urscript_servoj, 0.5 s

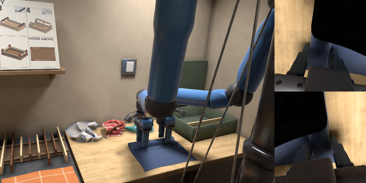R joints -25 9 75 0 -84 -62, 446 -47 32, 0 0 -100, 100 -5 0, 50. L joints -20 8 76 0 -84 -72, 452 77 31, 0 0 -100, -100 5 0, 50. Torso joints 816. Base. Camera -424 577 549, 85 -45 -26, -45 -89 5
servoj([-0.4318, 0.1530, 1.3077, -0.0002, -1.4615, -1.0877]) # right
rq_move(119) # right
servoj([-0.3574, 0.1348, 1.3300, 0.0008, -1.4657, -1.2598]) # left
rq_move(119) # left
set_torso([0.816])
set_base([0.000, 0.000, 0.0000])

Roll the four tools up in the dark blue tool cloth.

servoj([-0.4740, -0.0210, 1.5942, -0.0028, -1.5692, -1.0459]) # right
rq_move(144) # right
servoj([-0.3786, -0.0399, 1.6129, 0.0013, -1.5733, -1.2289]) # left
rq_move(143) # left
